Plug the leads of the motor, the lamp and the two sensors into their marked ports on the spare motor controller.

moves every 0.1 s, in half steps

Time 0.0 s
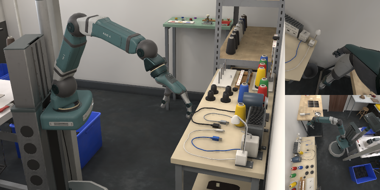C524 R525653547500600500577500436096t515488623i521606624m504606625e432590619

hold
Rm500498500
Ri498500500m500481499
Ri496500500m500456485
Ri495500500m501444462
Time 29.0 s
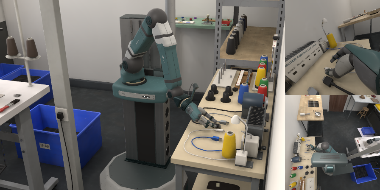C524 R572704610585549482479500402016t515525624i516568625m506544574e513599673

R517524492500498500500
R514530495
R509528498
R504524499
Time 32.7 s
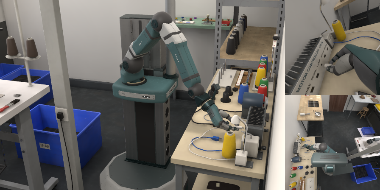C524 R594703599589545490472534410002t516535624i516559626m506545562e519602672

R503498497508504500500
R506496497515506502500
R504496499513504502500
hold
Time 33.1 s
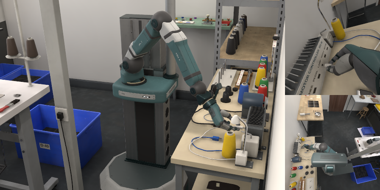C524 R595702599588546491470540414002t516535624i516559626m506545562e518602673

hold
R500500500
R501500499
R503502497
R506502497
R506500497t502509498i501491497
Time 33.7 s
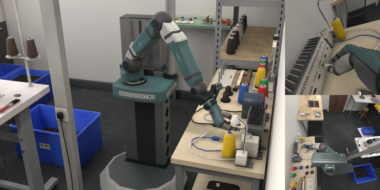C524 R595703598588547491470541414002t516535624i516559626m506545562e519602672

R507498499
R507498499
R509500498
R506500497499500499500
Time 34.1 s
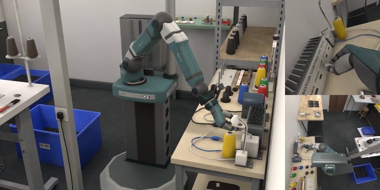C524 R597703598588546492470541414002t516535625i516558626m506545562e519603672

Rt502511497i502490497
R501500499500500500500t503513496i502488496
Rt502515495i502486495
Rt503516494i503484494
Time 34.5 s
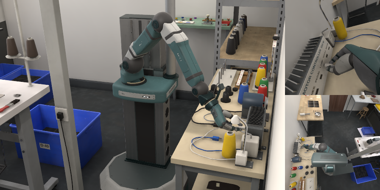C524 R597703598588546491470541414001t516535624i516559626m506545562e519603672

Rt503519493i503481493
R504498499t503519493i503480492
R508496500i503480492
R510500499500498500500
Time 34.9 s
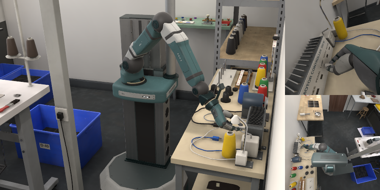C524 R597702598588546492470541414001t516536624i516559626m506545562e520603672

R511502498
R511500498
R513496496
R513498496
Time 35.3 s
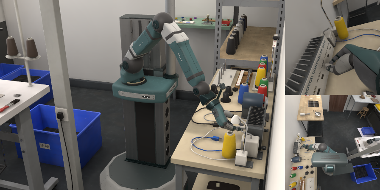C524 R598702598588546492471541414001t516536624i516559626m506545562e520603672

R511502498
R510502499
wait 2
R506500500t502509497i502490497
R503500500t500499500i500499500
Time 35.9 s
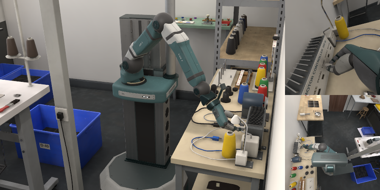C524 R599702598588546492471541414001t516536624i516559626m506545562e520603672

R501500499t500498500i500502500
R500498500t500496500i499504500
R494488503t500490500i499510499m500500502
R484474506t500489500i500511499m500497504
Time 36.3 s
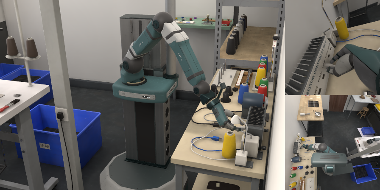C524 R598701598588546492471541413011t515530624i515566626m506545563e520603673

R470462506494500500500i500508499m500500506
R453460502489498502500t500496500i500502500m500499508
R434472493480498505500
R419490485474500507500m500500505
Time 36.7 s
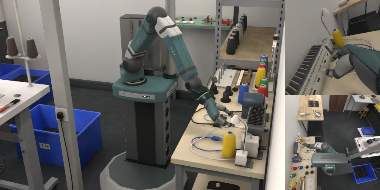C524 R587694597587547488470531410019t515524624i515571625m507543571e513597676

R412504481471500507500
R410512482471502507500m500500502
R419524485474504507500
R432536492479504506500
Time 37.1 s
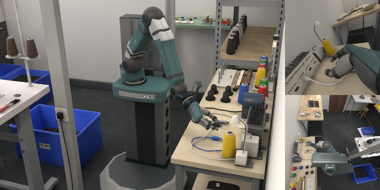C524 R569698594584549477468511406019t515523624i515571626m507543574e508596673

R452538495487504504500
R469528499
R483516499
hold
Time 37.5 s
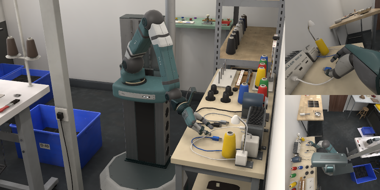C524 R564703593583549474466507406019t515523624i515571626m507543574e508599669

hold
R500498500500500500500
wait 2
R509508498
R516518494500498500500
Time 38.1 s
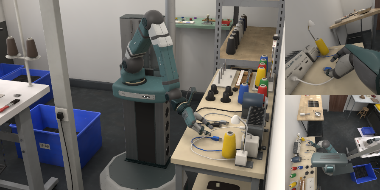C524 R564703593583549474466507406019t515523624i515571626m507543574e509600669

R517528492
R513530493
R507528496
R504524499500500500500
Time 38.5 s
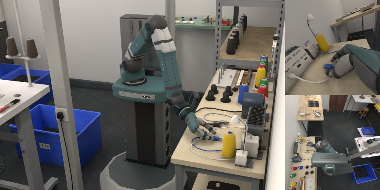C524 R567708592584549475467507406019t515523624i515571626m507543574e512604665

hold
R499504501
hold
hold
Rt500504500i500495500
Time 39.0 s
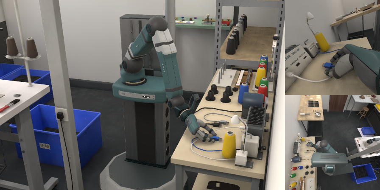C524 R568710592584548475468507406018t515523624i515570626m507543574e513605664

hold
Rt500504500i500494500
Rt500504500i500494500
R500502500t500504500i500494500
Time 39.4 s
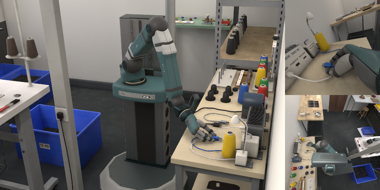C524 R567711592584548475468507406010t516529624i516564626m507543574e513606664

Ri500494500
Rt499504500i500493499
Ri500493499
Rt500503499
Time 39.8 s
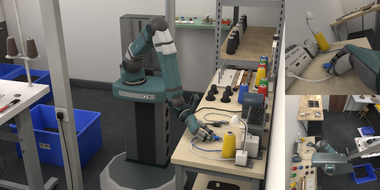C524 R567711592584548475467507406006t515531625i516559626m507543574e513606663

Rt501512496i502486495m500500498
Rt502521493i504478491m500500497
Rt502523492i504476490m500500497
R500494500t502520494i503480492m500500497
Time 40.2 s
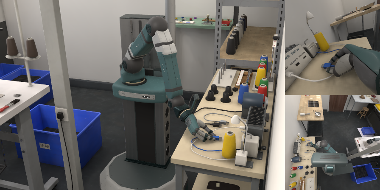C524 R567711592584549475467507406004t515531624i518557626m507543571e513606663

R500480500t501513496i500487495m500500497
R501462499t501511497i500489496m500500497
R503448497m500500497
R500442489m500500497
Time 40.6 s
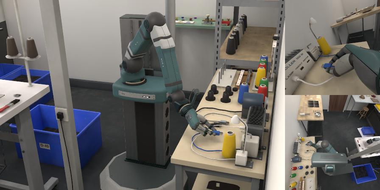C524 R568704592584549475468507406005t515531624i516558626m507544568e510601667

R494446476500504500500m500500497
R487458460500506500500
R484472447500508500500m500500497
R482482448500508500500
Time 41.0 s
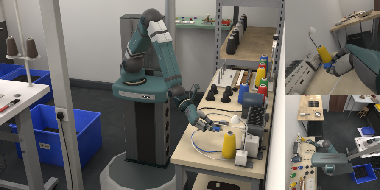C524 R565695582583549471463507407005t515531624i516558626m507544564e507598670

R485490460500506500500
R490494477m500501499
R495498488
hold
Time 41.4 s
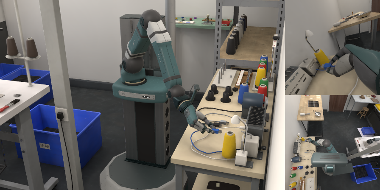C524 R564694578582549470461507408005t515531624i516558626m507545563e506599668

hold
hold
hold
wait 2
B495500500
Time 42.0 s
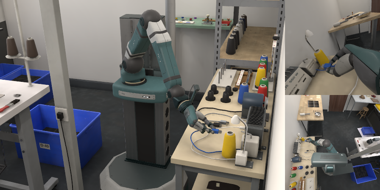C524 R564694578582549469461507408005t515531624i516558626m507545563e506599668

B485500500
B471500500
B458500500
B447500500
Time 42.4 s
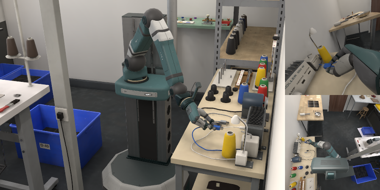C524 R568694588582549470461507408005t515531624i516558626m507545563e510599678

R499498501 B440500500
B436500501
B436500501
B439500500
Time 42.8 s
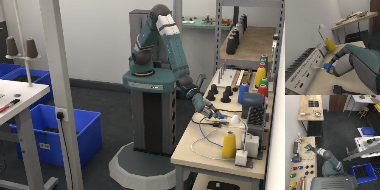C524 R577694612582549470462507408005t515531624i516558626m507545563e519599702

B446500500
B456500500
B468500500
B481500500
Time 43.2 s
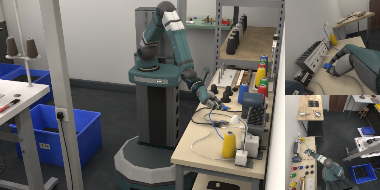C524 R584694630582549469461507408005t514531624i516558626m507545563e526599720

hold
hold
hold
hold
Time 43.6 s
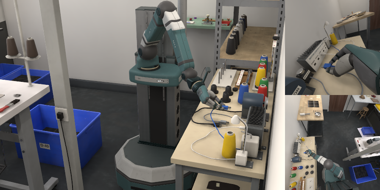C524 R584694631582549470461507408005t514531624i516558626m507545563e526599722

hold
hold
R503500486500500500500
R507500469500502500500
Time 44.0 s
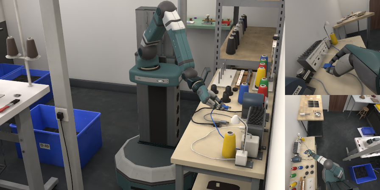C524 R585694631582549469461507408005t514531624i516558626m507545563e527599721

R508502447501504499500
R510504431
R517508424503504500500t502512497i502487496
R518514429t502515496i502485495
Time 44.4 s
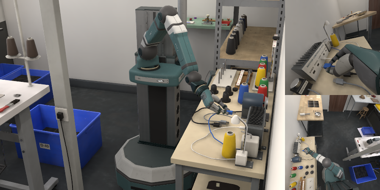C524 R588695618581549468459508409005t514531624i516558626m507545563e529605715

R518518448t503517495i503483493
R515522469t502519494i503481492
R518524484t502517495i503483493
R520526490499498499500t501511497i502489496
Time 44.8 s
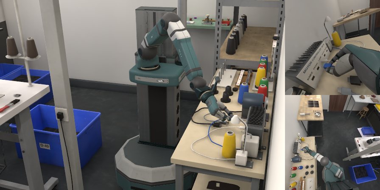C524 R592699610581549468459509409005t515531624i516557626m507545563e531612710

R522522491
R519514494500498500500
R513506496
hold
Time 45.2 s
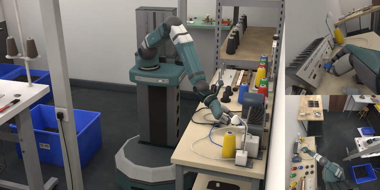C524 R596703609582549469461509409005t515531624i516558626m507545563e534615707

hold
hold
R501498499497498500500
R506498497496498501500
R507500499
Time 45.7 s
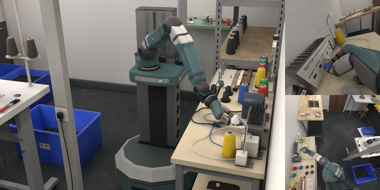C524 R596703608582549469461508408005t515531624i516558626m507545563e534616707

R507500499
R506500497
R506500497500500500500
R509498498
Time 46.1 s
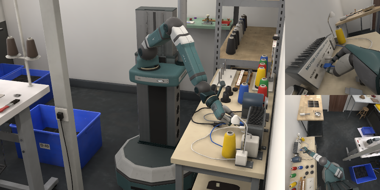C524 R598703608582549470462507408005t515531624i516558626m507545563e535617707

R509498498500498500500
hold
Rt501512497i502487496
Rt502514496i503485495
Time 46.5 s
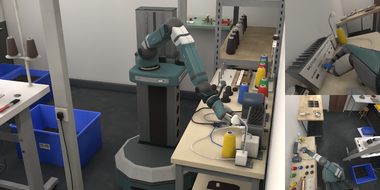C524 R599702608582549470462507408005t514531624i516558626m507545563e535617707

Rt502516495i503483493
Rt502520493i503479491
R507500499t503522492i503478490
R510500499t503520493i504480492
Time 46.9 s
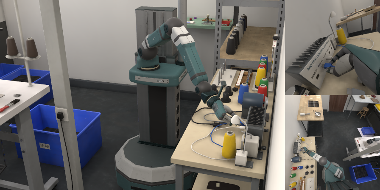C524 R599702607582549470462507408005t514531624i516557626m507545563e535617707

R511500498t503521493i504478491
R511500498500498500500t503522492i502477490
R516500496i500476489
R516502496i502477490
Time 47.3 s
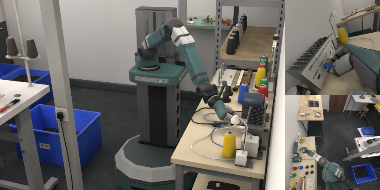C524 R600702607582549471463507408004t514532624i517558626m507545563e536618707

R516500496
R519500497500498500500
hold
hold
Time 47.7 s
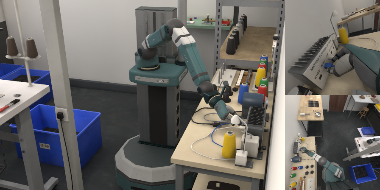C524 R601702607582549471463507407004t513533624i517558626m507545563e536618706

R507502499t504516495i502482493
R503502500t502506499i501494498
R501502499t500499500i500501500
R500500500500500500500t500497500i501503500
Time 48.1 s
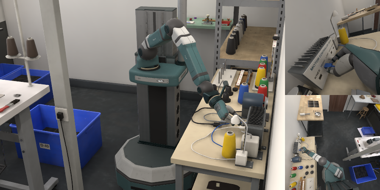C524 R601702607582549471463507407005t513532624i516559626m507545563e536618706

R496488504t500496500i500504500
R486474508
R471462513500502500500t500499500
R455460519500504500500t501501500i500503500m500499503
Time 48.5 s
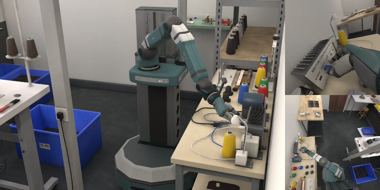C524 R599698608582549470462507408011t513528624i516563626m507545563e534614709

R439474531500506500500i499502499m500499506
R425490542500508500500t502501500
R422506548500508500500m499500506
R422516548500508500500m499500505
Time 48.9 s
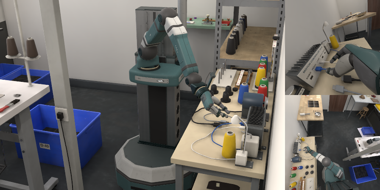C524 R584695616580549466457507410010t515529624i516565625m507543569e527605714

R430528542500508500500m500500505
R441536533500508500500m500500502
R458536522m500500502
R471526513500504500500
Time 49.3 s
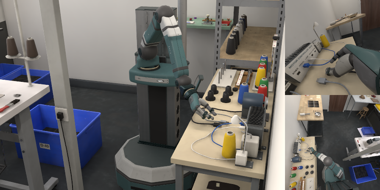C524 R571701623579548462453507412010t515529624i516565625m506543573e524603715

R486514505
hold
R500500500
hold
R500500500t500492500i499507500
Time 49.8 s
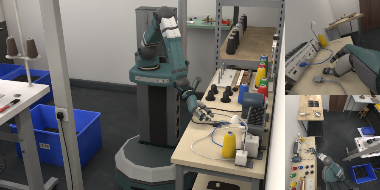C524 R570703624578548461452507413010t515529624i516565625m506543574e524604714

R509508498
R516516494500498500500i500506500
R517526492
R514532495501498501500
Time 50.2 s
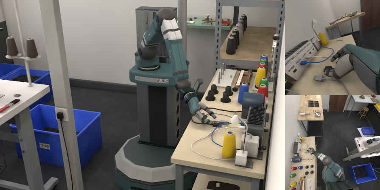C524 R572706623579548462453507412021t515522624i515572625m506543574e525607712

R509528498
R503524500500500500500
R500514500
hold
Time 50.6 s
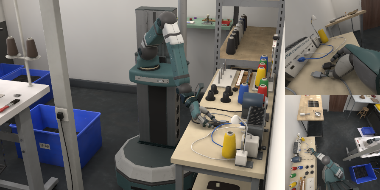C524 R573711622579549462454507412021t515522624i516572625m506543574e527610709

hold
Rt500505500i499497500
hold
Ri499497500
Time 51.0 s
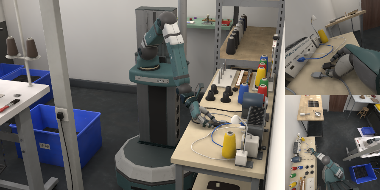C524 R573711622579548462454506412018t515525624i516571625m506543574e527610709

Rt500504500i499496500
Rt500503500i499496500
Rt500503500i499496500
Rt500503500i499495500
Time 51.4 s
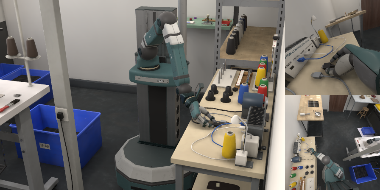C524 R573711622579548462454506412013t515528624i516569626m506543574e527610709

Rt500503500i499495500
Rt500503500i500494499
Rt500503500i500493499
Rt500502500i500495499
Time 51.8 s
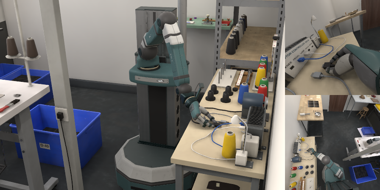C524 R573711622579548462454506412009t515531624i516565626m506543574e527610709

Rt501510497i501489497m500500498
Rt501518494i502482494m500500497
Rt502520493i503479493m500500497
R501494501t502520493m500500497
R503478500m500500497
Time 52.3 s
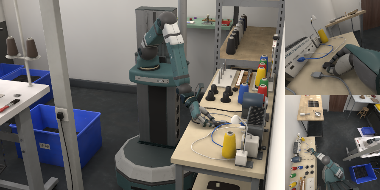C524 R573711622579548462454507412006t515532624i516563625m506543571e527610709

R505458493t502516495i502482494m500500497
R505446485t501510497i500489497m500500497
R507450461t501508497i500491497m500500497
R511468435500502500500m500500497
